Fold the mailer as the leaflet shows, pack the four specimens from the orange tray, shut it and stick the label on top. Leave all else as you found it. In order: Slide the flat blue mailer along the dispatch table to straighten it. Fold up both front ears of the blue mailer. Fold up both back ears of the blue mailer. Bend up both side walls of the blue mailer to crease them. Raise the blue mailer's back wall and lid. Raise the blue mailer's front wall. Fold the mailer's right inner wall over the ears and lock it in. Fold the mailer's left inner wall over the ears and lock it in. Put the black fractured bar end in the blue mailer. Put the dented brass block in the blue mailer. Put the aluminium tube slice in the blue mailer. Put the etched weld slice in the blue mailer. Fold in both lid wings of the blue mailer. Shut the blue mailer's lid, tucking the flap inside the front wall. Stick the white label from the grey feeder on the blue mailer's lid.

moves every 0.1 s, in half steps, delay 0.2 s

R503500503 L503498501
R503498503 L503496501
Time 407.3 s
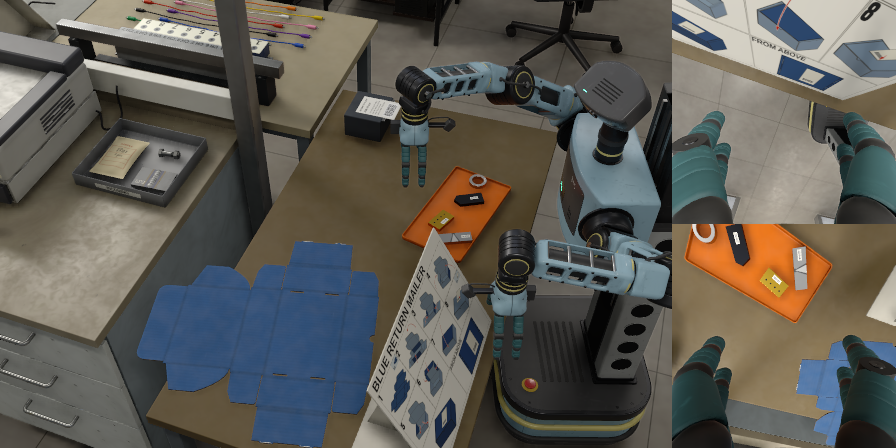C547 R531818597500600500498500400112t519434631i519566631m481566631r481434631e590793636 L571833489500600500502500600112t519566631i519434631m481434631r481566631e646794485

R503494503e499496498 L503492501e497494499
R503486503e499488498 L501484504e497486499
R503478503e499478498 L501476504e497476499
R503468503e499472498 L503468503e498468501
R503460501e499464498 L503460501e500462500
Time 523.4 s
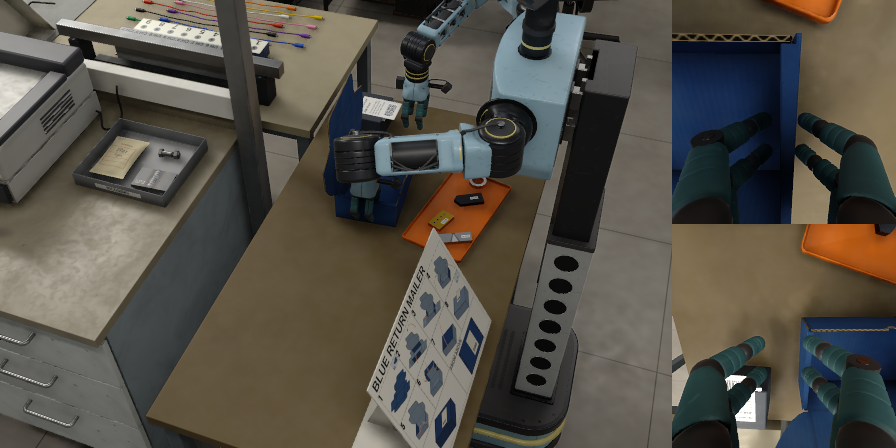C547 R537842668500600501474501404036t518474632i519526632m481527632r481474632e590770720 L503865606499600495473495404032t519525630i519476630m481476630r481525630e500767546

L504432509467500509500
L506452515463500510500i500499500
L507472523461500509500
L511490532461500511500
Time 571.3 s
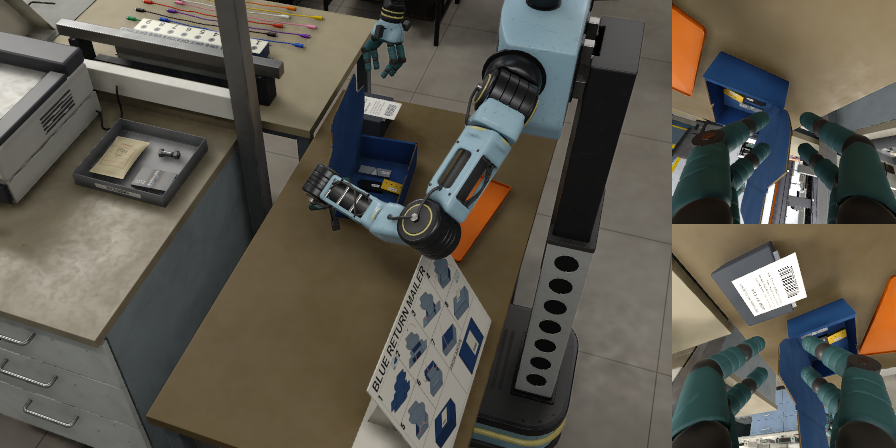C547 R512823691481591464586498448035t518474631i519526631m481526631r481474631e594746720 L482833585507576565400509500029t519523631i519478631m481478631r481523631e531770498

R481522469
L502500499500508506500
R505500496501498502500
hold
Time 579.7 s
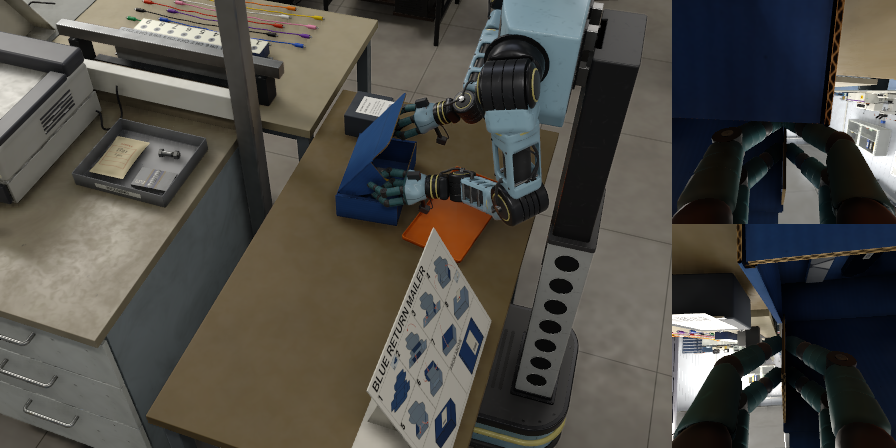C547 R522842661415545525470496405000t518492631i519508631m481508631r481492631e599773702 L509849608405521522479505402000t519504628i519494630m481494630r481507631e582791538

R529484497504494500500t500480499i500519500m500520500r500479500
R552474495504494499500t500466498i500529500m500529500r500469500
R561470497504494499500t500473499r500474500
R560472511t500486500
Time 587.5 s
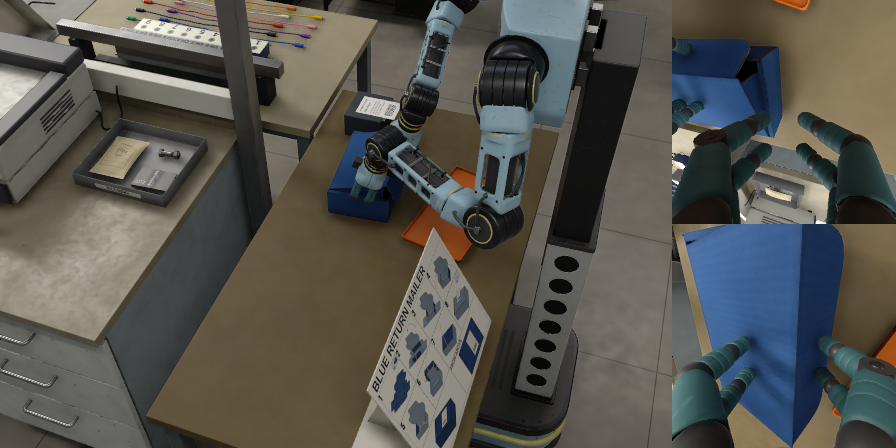C547 R520849634468594509591534476064t518460631i519540631m481541631r481461631e563762692 L499840597487592537470532410025t519521631i519479631m481479631r481521631e558790525

L468566534526504473500
Rm500497500 L492556529512500487500
L504546522
Ri500497501 L507536512
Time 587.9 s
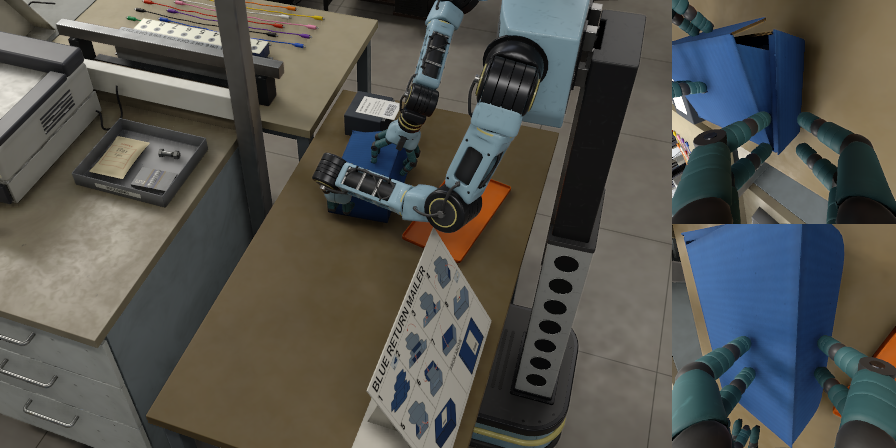C547 R520850634468594509591533476064t518460631i519540631m481541631r481461631e563762692 L490852604514582555477557421025t519521631i519479631m481479631r481521631e546789535

R500496500499500498500 L504526505
R496490501499502496500 L501516502
R493484503499502492500
R489480504497502488500i500497500 L502506499500500500500
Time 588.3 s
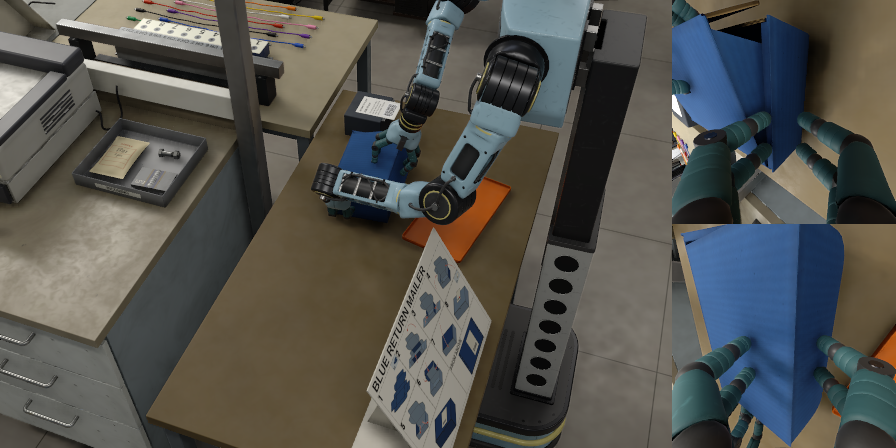C547 R520849634469595508591533475064t518460631i519540632m481540631r481461631e563762692 L491857606515582556478558421025t519521631i519479631m481479631r481521631e545788538

R485480506496502484500m500497500
R481480505495500483500i500496499
R479480506495500481500
R475480508494500479500 Lm500502500
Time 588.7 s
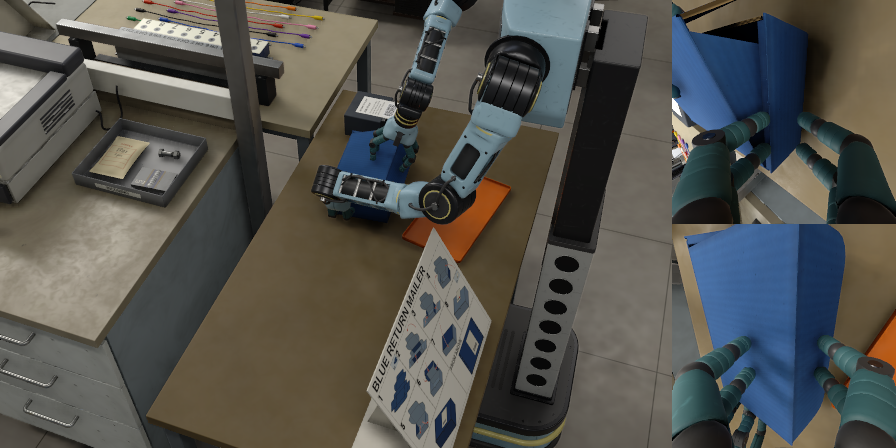C547 R519846634475597507593526474064t518460631i519541632m481540631r481461631e561759693 L491857606515581556478558422026t519521631i519479631m481478631r481521631e545788538

R475484508493500477500 Li500501501m500502501
R475492508493500477500i500495500m500496500 Li500502501
R480498504495500481500
Rm500495500 L503506501m500502500
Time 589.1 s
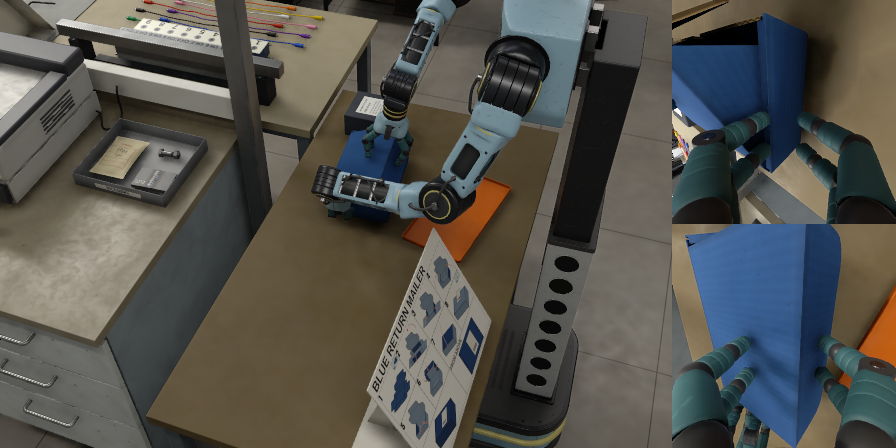C547 R515843635490599503596511474064t518460631i519541631m481541631r481461631e559757692 L491857606515581556478558422026t519521631i519479631m481479631r481521631e545788538

R492500501i500494500 Li500502500
Rm500494500r500499500 Lm500503500
hold
Rm500493499
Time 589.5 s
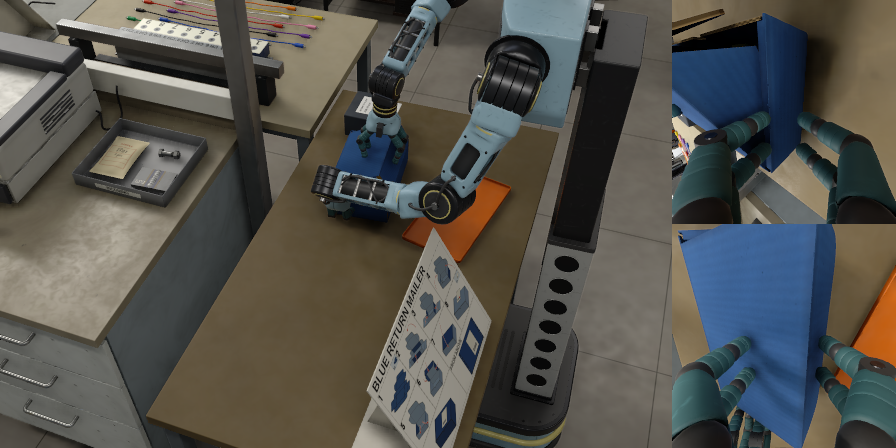C547 R514843636495600502596506474064t518460631i519541631m481541631r481461631e558757691 L491857606515581556478558422025t519521631i519479632m481479632r481521631e545788538

Ri500493499 Lm500502499
R490502502500500500500t500500499i500493499
R484502504i500493500m500493500
R483506505 Li500502499
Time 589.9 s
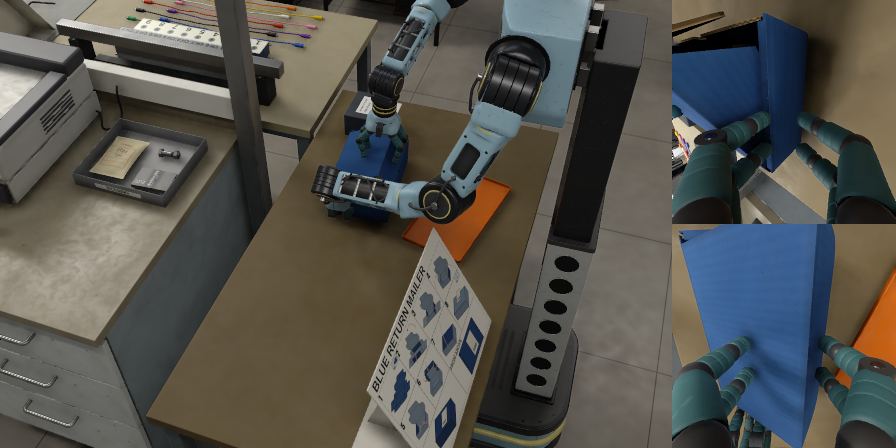C547 R514843636495600502596506474064t518460631i519540631m481540631r481460631e558757690 L491857606515581556478559422025t519521631i519479631m481479631r481521631e545788538

R484508504
R490512502501500504500
R497514499501500508500 Lm500502500
R504518499504500516500t500500501 Li500502500
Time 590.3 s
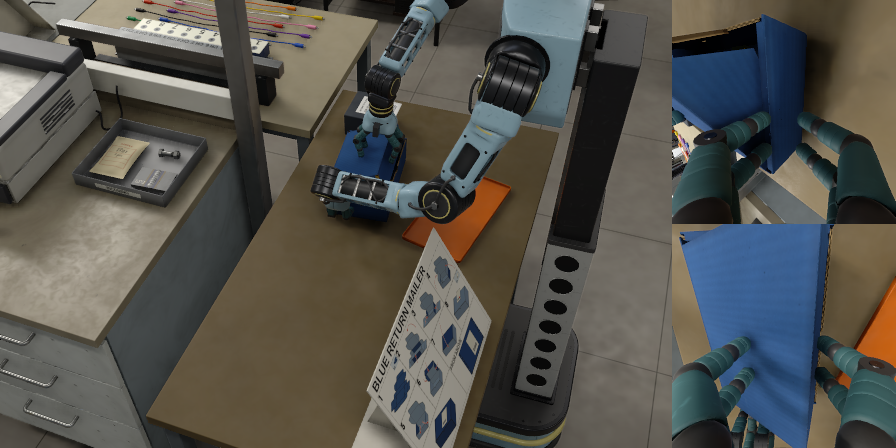C547 R511844637495600502596505474062t518460630i519539631m481540631r481460631e557757690 L491857606515581556478558422025t519521631i519479631m481480631r481521631e545788538

R507522497504500522500
R511524496506500526500
R514524497507500528500r500500501
R512518497504500522500 Lm500501500
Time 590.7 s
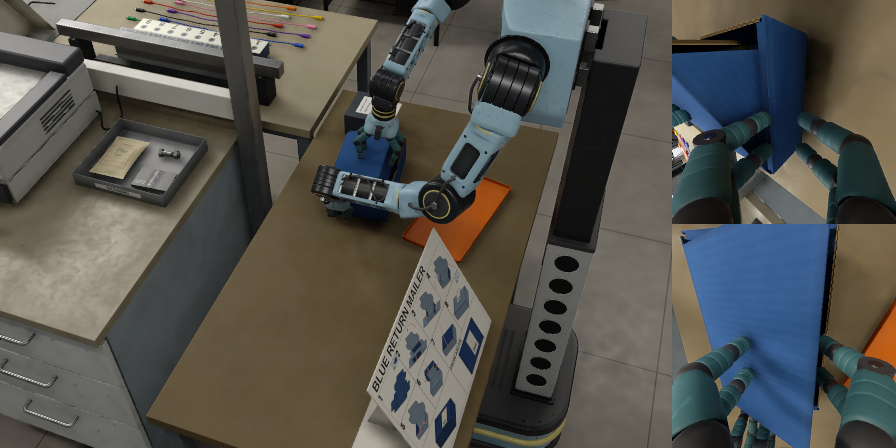C547 R512847636484599504595516475062t518460631i519538631m481539631r481460631e559759690 L491857606515581556478558422025t519521631i519479631m481480631r481521631e545788538

R507512497i500496500
hold
Rt501502500i500497501m500496501 Lm500501501
Ri500498501r500502500
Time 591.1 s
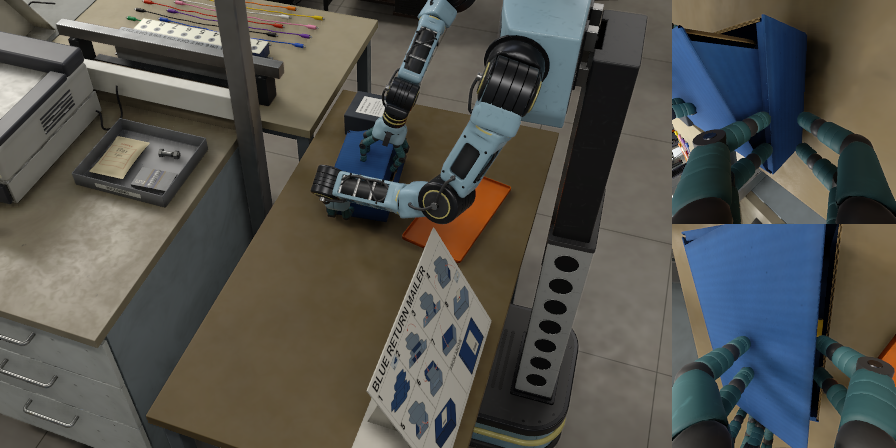C547 R514849636475597506593525475062t518460631i519538631m481538631r481459632e561760691 L491857606515581556478558422025t519521631i519479631m481480631r481521631e545788538

hold
R500502500501500502500t500494500i500506500m500504500r500495499 Li500502500
R502502499501500504500t500493500i500507500m500505500r500493499
R504502500501498504500t499492500i500507500m500506500r500494499
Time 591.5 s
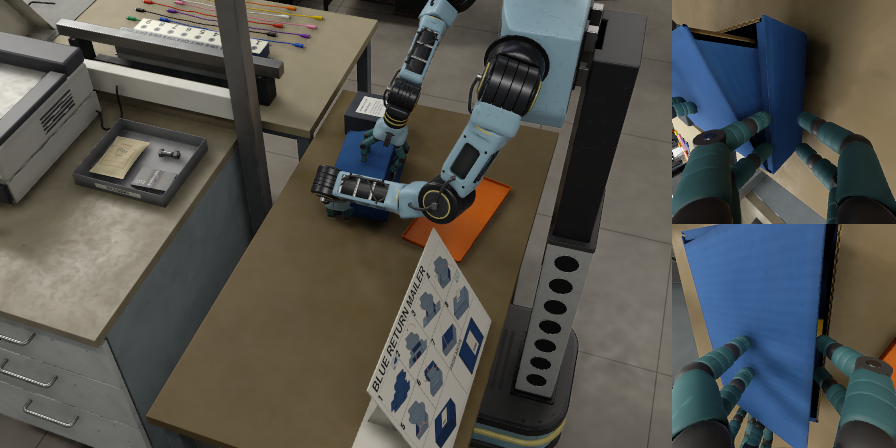C547 R514849636475597506593526475063t519460631i519539632m481539632r481459632e561760691 L491857606515581556478558422025t519521631i519479631m481480631r481521631e545788538

R506502500500498500500t499497500i500505500m500504500r500497500
R509502501499500492500 Li500503500m500501500
R510502498495500483500i500501499
R508502499495500476500 L506502500
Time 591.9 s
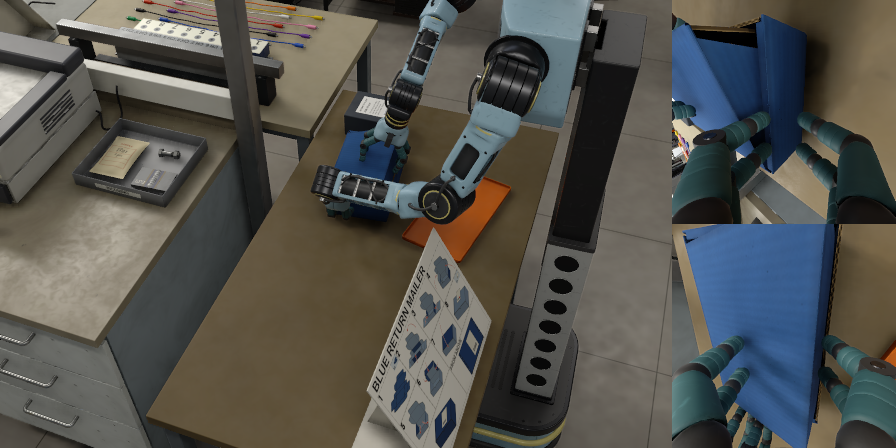C547 R514850636475596506594526476077t518453631i519546632m481545632r481454631e561761691 L491857606515581557478559422026t519521631i519479631m481480631r481521631e545789538

R506506498493500472500m500499500r500502500 L506496498i500503500
R504510499493500471500t500507500i500491500m500490500r500511500 L503484497
R502514499492500473500t500508500i500490501m500488500r500513500 L502470493m500500499
R500516500492500473500t500509500i500488500m500488499r500513500 L500454489i500501500m500499500e508500488
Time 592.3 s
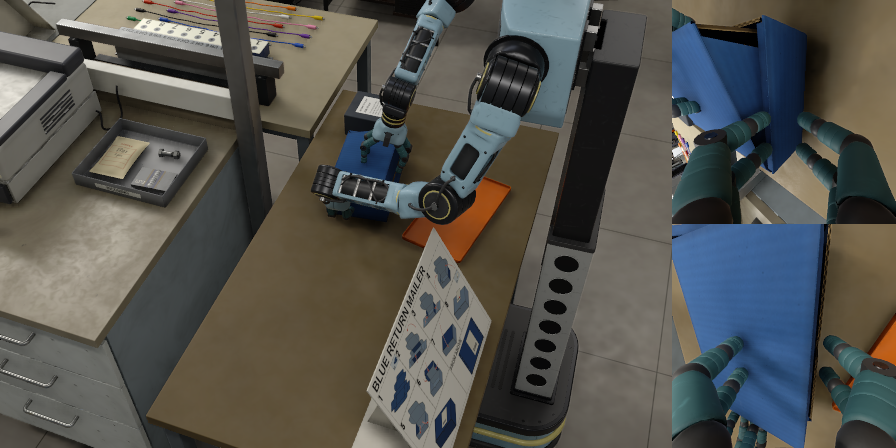C547 R515850636489599503596511475075t518454631i519545631m481545632r481455631e559760690 L491856606515581556478558422024t519521631i519480631m481480631r481521631e545789537

R500518500494500474500t500510499i500487499m500487498r500516499 L499440487i500499500m500499500
R500516500496500478500t500508500i500491499m500490499r500513499 L501442487i500498500
R500512500t500507499 L499460492
Rt500496501i500506501m500507501r500496501
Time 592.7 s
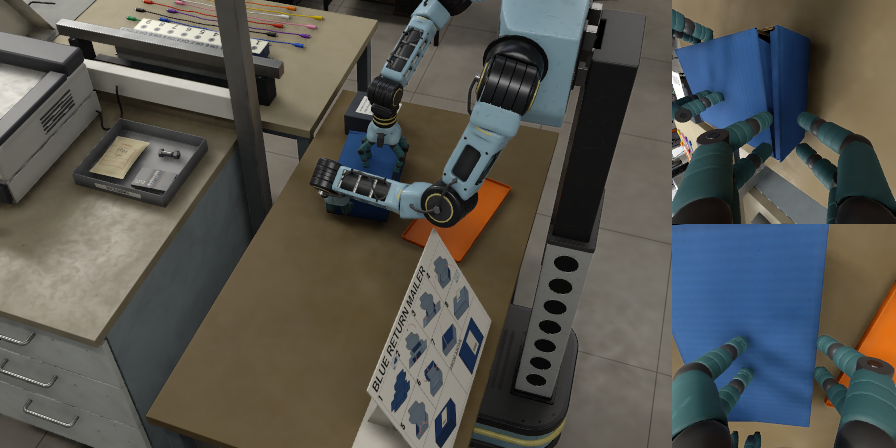C547 R515852636503600499597497475054t518462631i519533631m481532631r481465631e558761686 L491848604515582556478558421024t519521631i519481631m481480631r481521631e547789534

R506512500t500500501i500505501m500504501r500500501
Rt500493501i500510501m500511501r500492501
Ri500508500r500492501
Rm500507500r500492501
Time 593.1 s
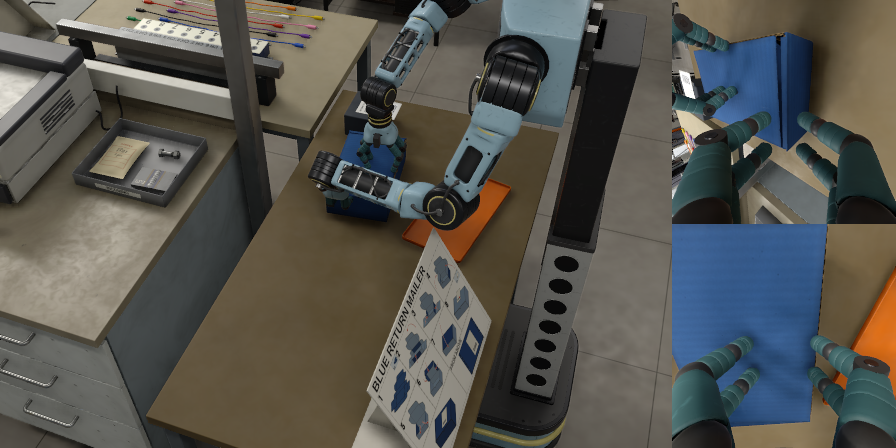C547 R515852636504600499597496475059t519462631i519537632m481536632r481465631e557761686 L491845603515582556478558421025t519521631i519480631m481480631r481521631e547789533

Rt500495500m500505499
Ri500503499r500493500 L498502501
Ri500502500 L496502501
Rt500496500m500501500
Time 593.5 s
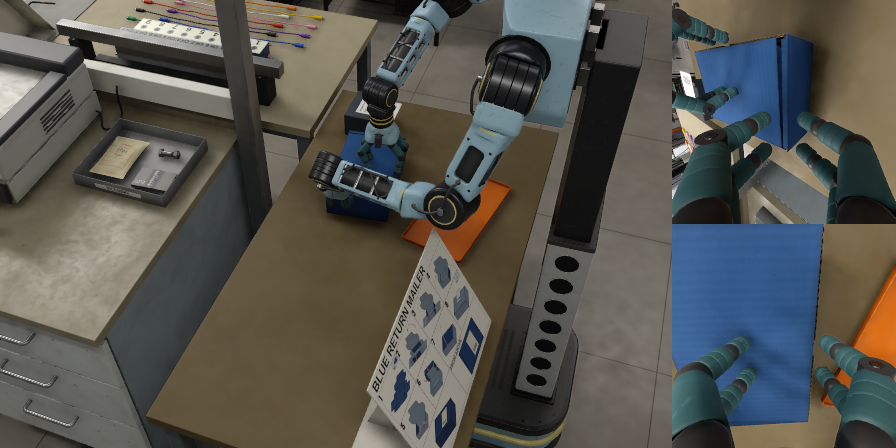C547 R515852635504600499597496475068t519459631i519543631m481543631r481462631e557761686 L491845603515582556478558421025t519521631i519480631m481480631r481521631e546788534

Rr500493501
hold
hold
R502478506t500509500i500488499m500486499r500509500 L497494508498510505500t500511500i500489500m500489500r500511500
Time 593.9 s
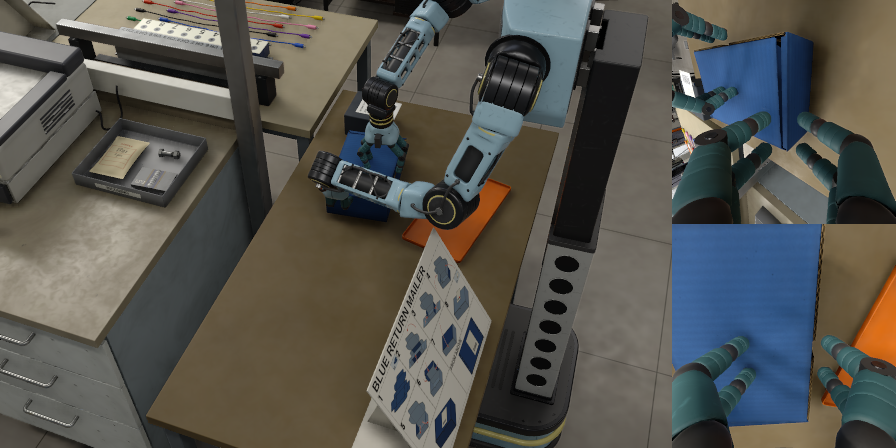C547 R515852635504600499597496475070t519458631i519545631m481544631r481461630e557761686 L490846604515582556478558421025t519521631i519480631m481480631r481521631e546788534

R504448511t500514499i500480498m500479498r500516499e498470527 L495486515495522509500t500523500i500477500m500477500r500523500
R506434521500500500500t500520498i500473496m500472496r500526496 L495478521492530514500t500524500i500476500m500476500r500524500
R515442533503500507500t500518497i500473494m500473494r500526494 L497474525491536516500
R528464555511502532500t500502501i500498501m500499501r500501501 L499472526490540517500
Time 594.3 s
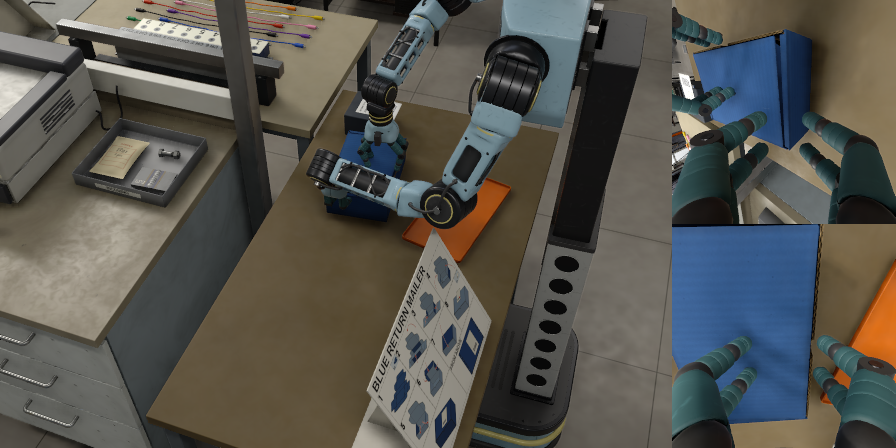C547 R515846637505600499597495475042t519470630i519529630m481527630r481473630e558757690 L489844605517583552468555423060t519539631i519463632m481463632r481537632e543788535

R538478575518502555500t500501502i500500503m500501503r500498503 L496470529488542520500
R543488588521504569500t500500503 L495468532488544520500
R543490588520504574500t500503501 L494466535487548520500
R542490585520504574500t500503499i500495499m500496499r500505499 L493462537485552523500
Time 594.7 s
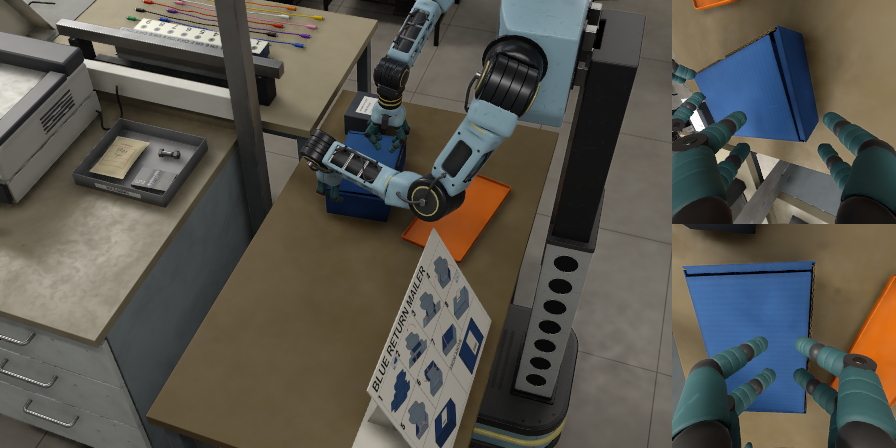C547 R519842647485599506595516475029t519476631i519521630m481521630r481480630e567753702 L489840609519588544448547429075t519546631i519455631m481455631r481545631e537785538

R540490581520502572500t500502500i500499500m500499500r500501500 L492458540484558526500
R538490580521502569500t500501500m500501500r500499500 L491456542485564527500
R538492580521504569500i500502500 L490454547483568528500
R538494580521504569500m500501500r500498500 L490452547481570529500
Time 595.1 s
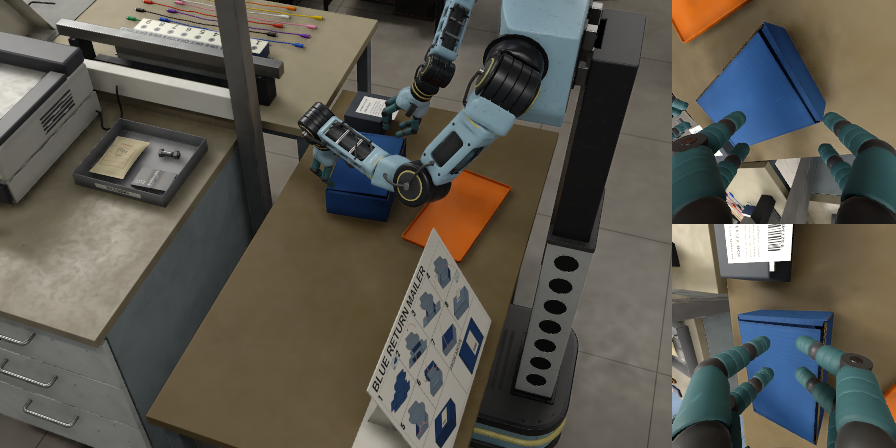C547 R525840662446583518579556477023t519479631i519519631m481519631r481482631e583754711 L487834616518594530422533446075t519546631i519455631m481455631r481546631e530780545

R538494580521504569500 L492452546481570529500
R536494580521504569500 L492454544484568530500
R536494580521504569500 L492456544483566528500
R536496580523502568500e518538480 L492456544483566528500
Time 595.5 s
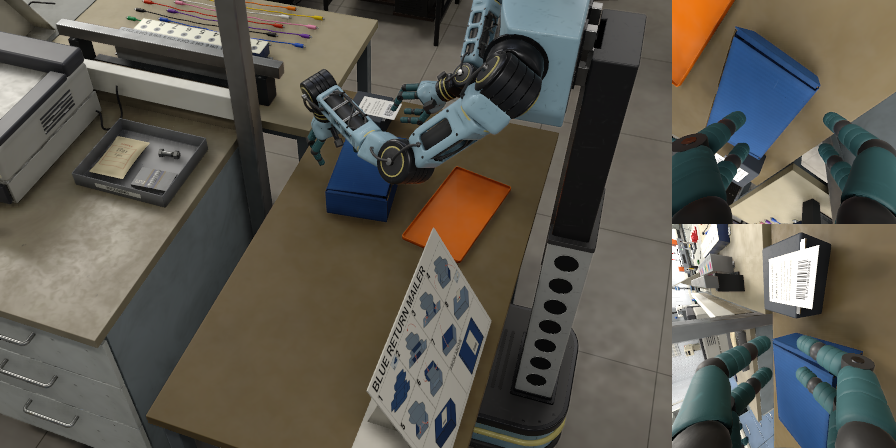C547 R531838678418549529546587485025t519480631i519521631m481520631r481479631e595758713 L485825625509599512402511485075t519546631i519455631m481455631r481546631e523773554

R536496574521502565500e507542474 L492458540485562527500
R524496551514500546500 L496470527488544520500
R514496525508500525500 L499482513
hold
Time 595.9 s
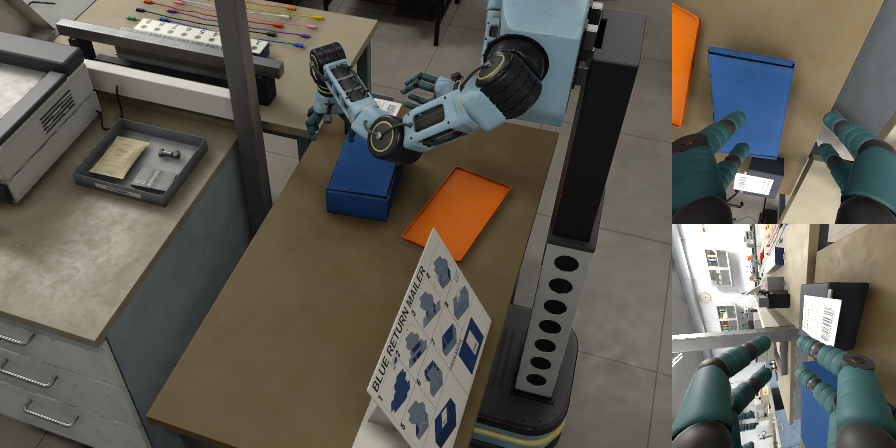C547 R536836691407513534512599496025t519480631i519521631m481520631r481479631e597764709 L483819632496600502402496520075t519546631i519455631m481455631r481546631e519767561

L501498497501502502500
hold
hold
L501498497
